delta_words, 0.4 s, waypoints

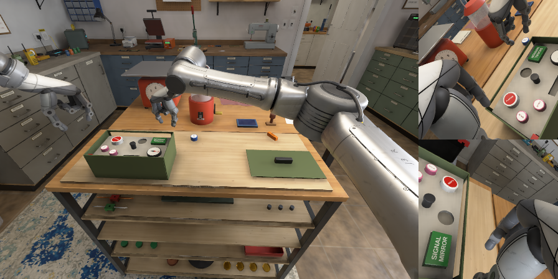R -152 321 545, 2 100 7, -90 -1 44, 22, tips 14 24 134, 16 78 136, 7 47 80, -11 43 71. L -381 257 435, 0 100 0, -52 0 -85, 32, tips 13 -18 134, 16 -84 135, 7 -47 80, -11 -43 72. Base. Head 3 36. Camera 1301, 0 59 81, 100 0 0

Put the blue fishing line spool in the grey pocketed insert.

R right 80 down 58 away 62 tipnear 3 cw 5 tipleft 1 close 1t500499500i500500500m500500500r500500500 L right 0 close 1t500500500m500500500r500500500 B500500500
